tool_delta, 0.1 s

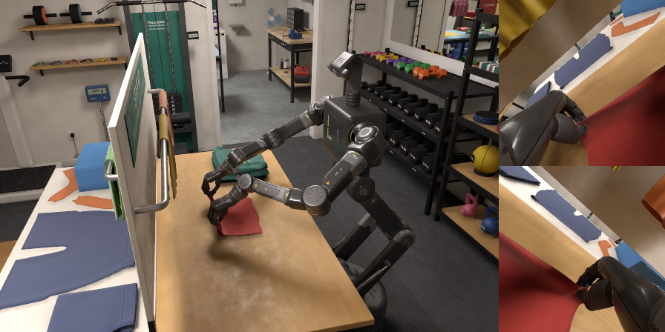R -219 971 1669, -19 98 -4, -96 -19 -20, 0, tips 11 41 123, 20 55 125, 4 57 125, -12 51 119, -27 51 109. L -171 969 1439, -19 98 -4, 96 19 19, 2, tips 12 -41 123, 16 -58 126, 4 -57 125, -12 -52 120, -28 -53 109. Base. Camera 1837, -2 44 90, 100 3 0

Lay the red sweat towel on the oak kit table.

R500507512499500500500t508531484i500481491m501490495r500500500l500500500 L499493512501500499498t507469484i503521491m501509496r500500500l500500500 B500500500
